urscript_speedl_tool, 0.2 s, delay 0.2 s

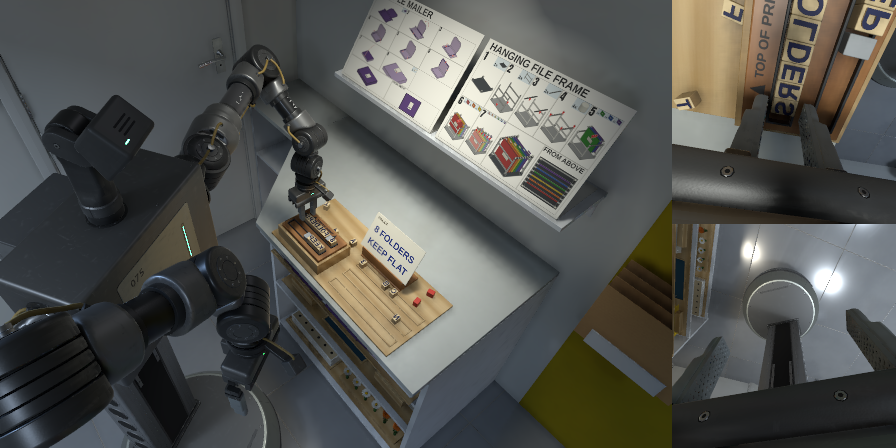R -110 789 373, 0 100 0, -33 0 -94, 110. L -56 1125 1084, 0 100 0, -79 0 -61, 31. Camera 1223, 2 73 68, 100 -3 0

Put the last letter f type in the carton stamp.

speedl(in_tool([0.000, 0.000, 0.000, 0.00, 0.00, 0.00]), a=5) # right
rq_move(0) # right
speedl(in_tool([0.033, -0.080, -0.034, 0.01, 0.00, 1.79]), a=5) # left
rq_move(183) # left
